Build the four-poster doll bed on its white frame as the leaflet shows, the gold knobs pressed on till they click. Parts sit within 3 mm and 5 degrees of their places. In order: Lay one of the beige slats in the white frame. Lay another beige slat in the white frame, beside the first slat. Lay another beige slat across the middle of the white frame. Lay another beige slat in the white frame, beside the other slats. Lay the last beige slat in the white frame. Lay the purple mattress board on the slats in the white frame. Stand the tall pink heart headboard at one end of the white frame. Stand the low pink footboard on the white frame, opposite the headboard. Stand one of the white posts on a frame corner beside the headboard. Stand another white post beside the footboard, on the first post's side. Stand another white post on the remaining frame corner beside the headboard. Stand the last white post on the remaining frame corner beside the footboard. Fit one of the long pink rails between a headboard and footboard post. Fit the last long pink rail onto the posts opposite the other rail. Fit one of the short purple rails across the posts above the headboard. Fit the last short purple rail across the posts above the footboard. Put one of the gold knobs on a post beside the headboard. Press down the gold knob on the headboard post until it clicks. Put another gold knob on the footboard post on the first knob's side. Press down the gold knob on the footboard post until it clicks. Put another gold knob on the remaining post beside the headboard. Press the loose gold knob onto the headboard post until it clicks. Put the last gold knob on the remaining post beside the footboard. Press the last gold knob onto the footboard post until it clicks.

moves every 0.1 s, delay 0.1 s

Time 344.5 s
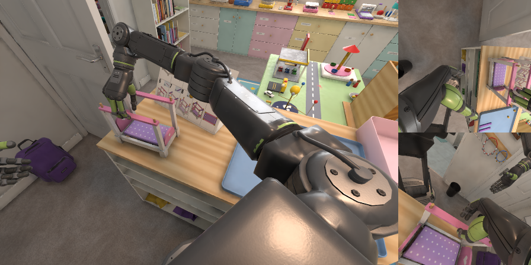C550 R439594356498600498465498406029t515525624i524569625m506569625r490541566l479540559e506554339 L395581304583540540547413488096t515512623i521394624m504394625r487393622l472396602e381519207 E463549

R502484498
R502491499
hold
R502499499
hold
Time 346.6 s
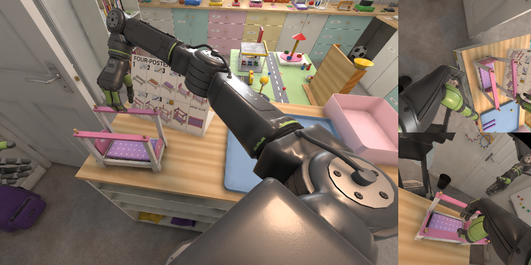C550 R439587356498600498465498406029t515525624i524569625m506569625r490541566l479540559e505551339 L394581304583540540548413488096t515512623i521394624m504394625r487393622l472396602e381519208 E463549

hold
hold
hold
R505492498t500499500m500501500 L499501493500499498500
R509486497 L497505485500498496500
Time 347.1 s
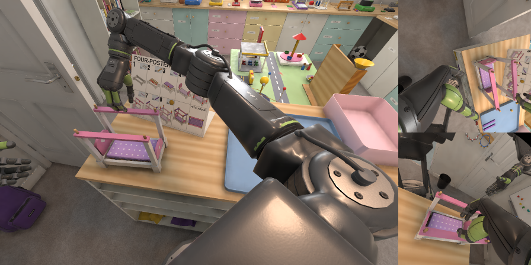C550 R439587356498600498465498406029t515525624i524569625m506569625r490541566l479540559e505551339 L394581303583539540547413488096t515512623i521394624m504394625r487393622l472396602e380519207 E463549

R522488494500502500500 L495508475499496494500
R535496490500504500500 L493509467499495492500
R546506488500506500500 L492511460499494490500
R550513487500509500500 L491512458499493489500
R550517487499512500500e566518505 L491512461499494490500
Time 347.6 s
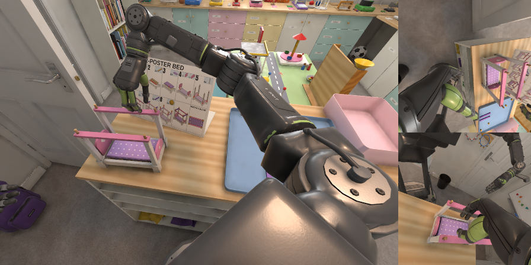C550 R456585351498600499458499409030t514524624i524569625m506570625r490541566l479540559e525556345 L390586287584528547534406494096t515512623i521394624m504394625r487393622l472396602e378525193 E463549

R549518487499514500500e567512499 L492510466499495491500
R549519487499515500500 L494507475499497493500
R550519488499516500500 L497505483499498496500
R550519488499516500500 L499502492499499498500
R549518488499516500500 L501500497
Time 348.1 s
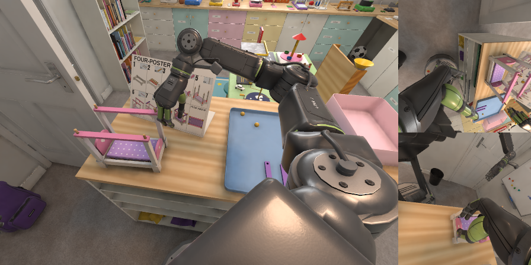C550 R482595345498600500435498424030t514524624i524569625m506570625r490541566l479540559e562563344 L385591273583518553522403498096t515512623i521394624m504394625r487393622l472396602e379535178 E463549

R549518487499516499500
R549518487500516499500
R548518487500516500500
R548517487500515500500
R548517487500515500500
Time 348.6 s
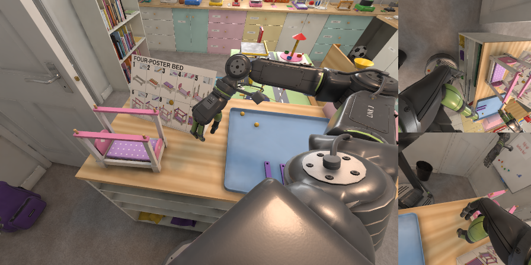C550 R508606338499600500415499448030t514524624i524569625m506570625r490541566l479540559e593557326 L385591273583518553522402498096t515512623i521394624m504394625r487393622l472396602e378535178 E463549

R548518487500516500500
R548518487500516500500e528468453
R548517487500516500500e521471454
R548517487500516500500
R549518486499515499500
